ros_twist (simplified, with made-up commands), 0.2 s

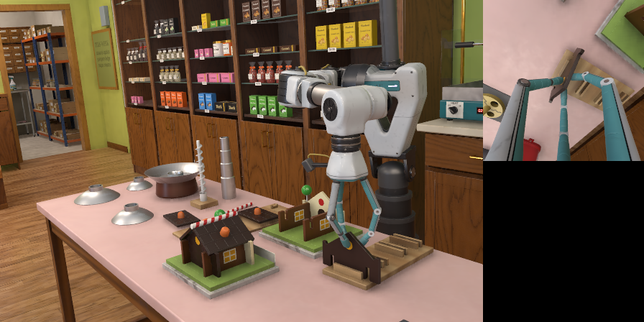R 671 179 84, 0 0 -100, -98 21 0, 19, tips 0 -6 198, 17 11 200, -18 11 199. Base. Camera 1569 654 502, -75 -63 -22, -63 77 -8

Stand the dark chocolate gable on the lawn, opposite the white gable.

twist: {linear: {x: 0.001, y: -0.003, z: 0.088}, angular: {x: 0.00, y: 0.00, z: 0.00}}
gripper: {position: 0.004}
thumb: {thumb_x: 0.000, thumb_y: 0.000, thumb_z: 0.000}
index: {index_x: -0.005, index_y: -0.011, index_z: 0.001}
middle: {middle_x: 0.004, middle_y: -0.010, middle_z: 0.006}
cmd_vel: {linear: {x: 0.000, y: 0.000}, angular: {z: 0.00}}
